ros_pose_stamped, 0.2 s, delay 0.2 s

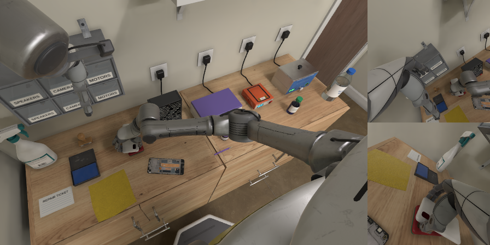R 606 188 42, 0 1 -100, 31 95 2, 67, tips 12 9 134, 26 92 135, 7 92 136, -11 47 60. L 516 223 524, 0 0 -100, -100 0 0, 104, tips 9 10 133, 25 -112 135, 6 -113 135, -11 -113 131. Camera 132 166 882, 49 -25 -84, -43 -90 2
right_pose: {position: {x: 0.6058, y: 0.1885, z: 0.0419}, orientation: {x: 0.155, y: 0.988, z: 0.008, w: 0.001}}
right_gripper: {position: 0.0668}
right_thumb: {thumb_x: 0.0118, thumb_y: 0.0089, thumb_z: 0.1339}
right_index: {index_x: 0.0260, index_y: 0.0916, index_z: 0.1352}
right_middle: {middle_x: 0.0072, middle_y: 0.0923, middle_z: 0.1355}
right_ring: {ring_x: -0.0107, ring_y: 0.0465, ring_z: 0.0604}
left_pose: {position: {x: 0.5158, y: 0.2228, z: 0.5244}, orientation: {x: 0.707, y: -0.707, z: 0.000, w: 0.001}}
left_gripper: {position: 0.1037}
left_thumb: {thumb_x: 0.0088, thumb_y: 0.0099, thumb_z: 0.1331}
left_index: {index_x: 0.0249, index_y: -0.1125, index_z: 0.1348}
left_middle: {middle_x: 0.0065, middle_y: -0.1126, middle_z: 0.1353}
left_ring: {ring_x: -0.0114, ring_y: -0.1133, ring_z: 0.1313}

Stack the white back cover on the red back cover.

right_pose: {position: {x: 0.6059, y: 0.1882, z: 0.0279}, orientation: {x: 0.155, y: 0.988, z: 0.007, w: 0.001}}
right_gripper: {position: 0.0512}
right_thumb: {thumb_x: 0.0127, thumb_y: 0.0303, thumb_z: 0.1320}
right_index: {index_x: 0.0249, index_y: 0.0795, index_z: 0.1344}
right_middle: {middle_x: 0.0069, middle_y: 0.0821, middle_z: 0.1338}
right_ring: {ring_x: -0.0107, ring_y: 0.0466, ring_z: 0.0604}
left_pose: {position: {x: 0.5157, y: 0.2228, z: 0.5244}, orientation: {x: 0.707, y: -0.707, z: 0.000, w: 0.000}}
